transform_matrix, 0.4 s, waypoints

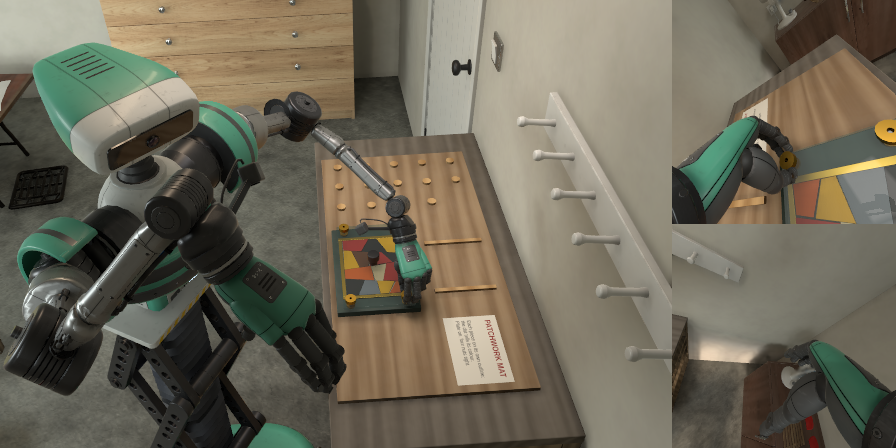R 508 -306 690, 0 0 -100, 100 0 0, 96, tips 15 -12 123, 21 106 124, 4 106 125, -13 107 122, -28 104 102. L 392 377 63, 1 -2 -100, -71 71 -2, 22, tips 16 -27 125, 24 -63 126, 6 -64 126, -10 -40 66, -22 -39 59. Base. Camera 797 -716 1319, -36 66 -66, 89 45 -4
right matrix: 0.001 1.000 -0.001 0.508 1.000 -0.001 -0.002 -0.306 -0.002 -0.001 -1.000 0.690; gripper: 0.096; thumb: 0.015 -0.012 0.123; index: 0.021 0.106 0.124; middle: 0.004 0.106 0.125; ring: -0.013 0.107 0.122; little: -0.028 0.104 0.102
left matrix: -0.708 -0.706 0.012 0.392 -0.706 0.708 -0.023 0.377 0.008 -0.025 -1.000 0.063; gripper: 0.022; thumb: 0.016 -0.027 0.125; index: 0.024 -0.063 0.126; middle: 0.006 -0.064 0.126; ring: -0.010 -0.040 0.066; little: -0.022 -0.039 0.059
base: 0.000 0.000 0.000

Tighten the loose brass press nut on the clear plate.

right matrix: 0.001 1.000 -0.001 0.508 1.000 -0.001 -0.002 -0.305 -0.002 -0.001 -1.000 0.691
left matrix: -1.000 0.027 -0.009 0.392 0.027 0.999 -0.033 0.378 0.008 -0.033 -0.999 0.062; gripper: 0.005; thumb: 0.016 -0.041 0.121; index: 0.023 -0.054 0.124; middle: 0.006 -0.058 0.123; ring: -0.010 -0.040 0.060; little: -0.020 -0.040 0.055
